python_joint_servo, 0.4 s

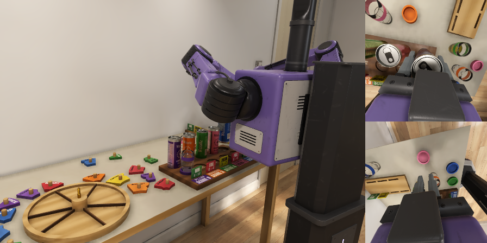R joints 138 44 25 90 -33 -80 118, 541 -360 172, 0 -1 -100, -97 -25 0, 15. L joints 113 -11 63 79 73 82 -101, 499 -114 135, 36 9 -93, 26 -97 1, 57. Torso joints 678. Base. Camera -474 677 466, 84 -48 -25, -49 -87 4
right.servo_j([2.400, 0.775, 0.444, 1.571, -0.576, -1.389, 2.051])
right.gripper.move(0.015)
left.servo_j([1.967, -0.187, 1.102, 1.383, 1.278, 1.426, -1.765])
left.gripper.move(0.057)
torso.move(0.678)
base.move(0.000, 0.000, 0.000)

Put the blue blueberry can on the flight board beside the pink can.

right.servo_j([2.401, 0.776, 0.444, 1.572, -0.576, -1.389, 2.051])
left.servo_j([1.924, -0.199, 1.074, 1.375, 1.254, 1.393, -1.733])
left.gripper.move(0.051)
